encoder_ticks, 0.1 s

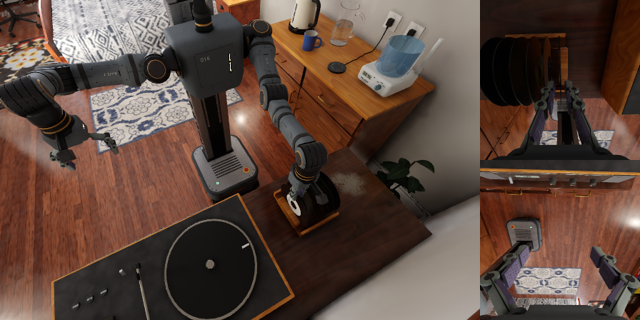R joints 27 100 101 105 -114 11, 367 -481 381, 0 0 -100, 0 -100 0, 106. L joints 70 -17 37 -7 -106 -166, 665 48 187, 4 1 -100, 0 -100 -1, 18. Torso joints 629. Camera 861 -251 890, -50 22 -84, 45 89 -3
2350,3189,3194,3245,750,2179,106,2849,1852,2470,1967,842,157,18,629

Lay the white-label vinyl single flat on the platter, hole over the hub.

2358,3172,3195,3234,746,2171,66,2852,1853,2465,1968,844,158,0,629
